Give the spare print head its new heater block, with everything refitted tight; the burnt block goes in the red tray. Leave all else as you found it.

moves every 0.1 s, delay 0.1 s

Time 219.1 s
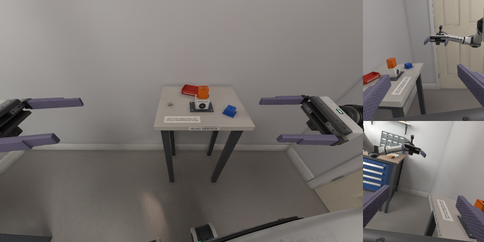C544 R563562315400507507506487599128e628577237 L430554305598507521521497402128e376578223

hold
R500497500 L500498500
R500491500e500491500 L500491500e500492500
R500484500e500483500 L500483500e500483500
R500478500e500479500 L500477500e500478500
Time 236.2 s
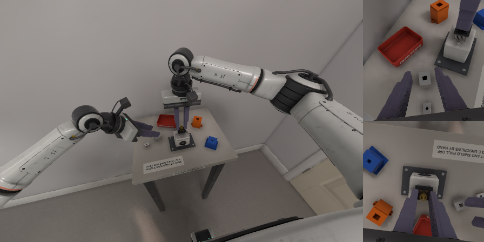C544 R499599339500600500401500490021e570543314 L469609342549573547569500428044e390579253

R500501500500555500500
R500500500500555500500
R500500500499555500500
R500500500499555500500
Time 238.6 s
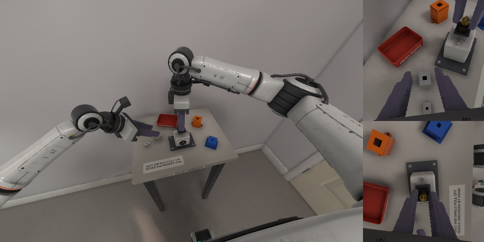C544 R499599339500600500499500400020e569545314 L469609342549573547569500428044e390579253

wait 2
R500500500500500500496
hold
R500500500500500500504
hold
R500500500500496500500
R500500500500477500500
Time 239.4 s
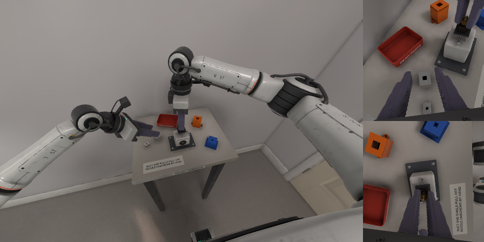C544 R499599339500600500497500400013e569545314 L469609342549573547569500428044e390579253

R500500500500456500500
R500500500500447500500
R500500500499445500500
R500500500499445500500
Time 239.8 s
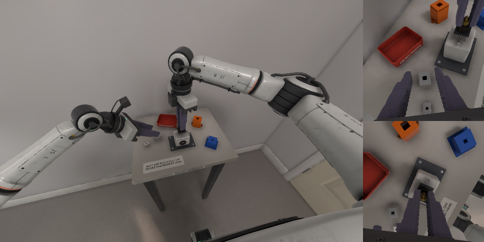C544 R499599339500600500557500418013e569545314 L469609342549573547569500428044e390579253

R500500500500445501500
R500500500500445501500
R500500500500445500500
R500500500500444500500
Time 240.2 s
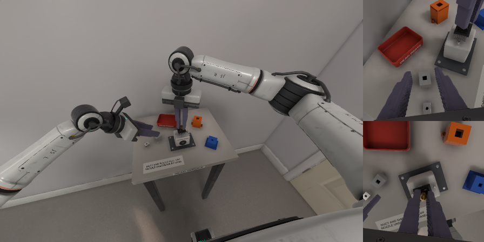C544 R499599339500600500599500487013e569544314 L469609342549573547569500428044e390579253

R500500500500444500500
R500501500500445501500
R500501500500445501500
R500501500500445500500
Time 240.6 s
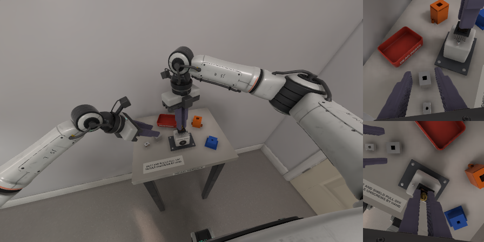C544 R499599339500600500576500565013e569543314 L469609342549573547569500428044e390579253

R500501500500445500500
R500501500500445500500
R500501500500445500500
R500501500500445500500
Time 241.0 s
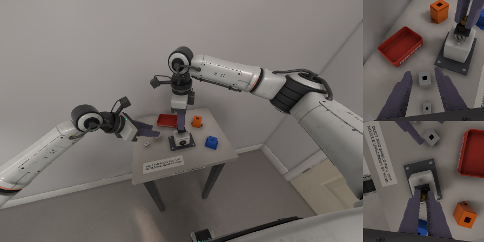C544 R499599339500600500504500600013e569543314 L469609342549573547569500428044e390579253

R500501500500445501500
R500501500500445501500
R500501500500444500500
R500501500500444500500
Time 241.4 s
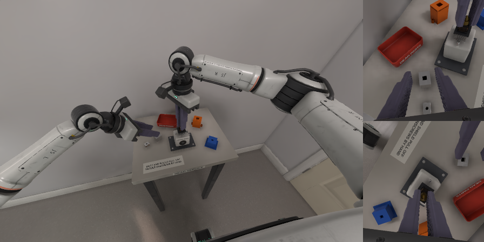C544 R499599339499600500429500570013e570542314 L469609342549573547569500428044e390579253

R500501500500445500500
R500501500500445500500
R500501500500445500500
R500501500500445500500
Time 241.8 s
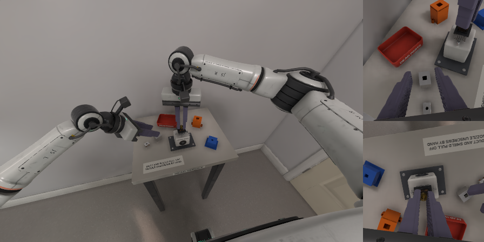C544 R499599339500600500400500495013e570542314 L469609342549573547569500428044e390579253

R500501500500445500500
R500501500500445500500
R500501500500449501510
R500501500500468501508
